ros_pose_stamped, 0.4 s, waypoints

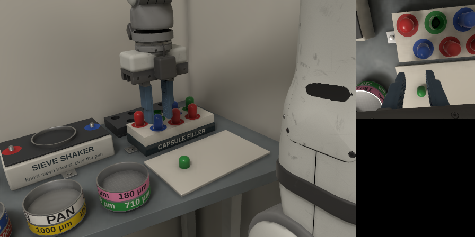R 418 -25 88, 0 1 -100, 3 -100 -1, 29. Camera -38 210 305, 78 -47 -41, -54 -84 -5
pose: {position: {x: 0.4181, y: -0.0248, z: 0.0884}, orientation: {x: -1.000, y: -0.014, z: 0.000, w: 0.006}}
gripper: {position: 0.0291}

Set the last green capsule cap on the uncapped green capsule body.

pose: {position: {x: 0.3507, y: -0.0323, z: 0.0484}, orientation: {x: -1.000, y: -0.014, z: 0.001, w: 0.002}}
